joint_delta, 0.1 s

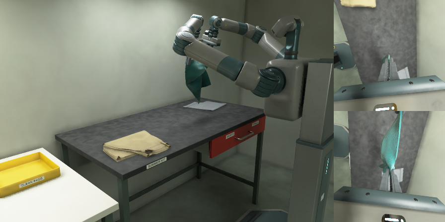R joints 122 21 -92 85 -75 95 -26, 649 -77 1272, 27 0 -96, 96 0 27, 6. L joints 116 25 -82 87 100 -103 -27, 650 113 1272, 26 0 -97, 97 0 26, 3. Torso joints 703. Base. Camera -485 1417 1432, 69 -67 -27, -70 -71 -2

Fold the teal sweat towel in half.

R487481494455473485472501 L490495494463467515461497
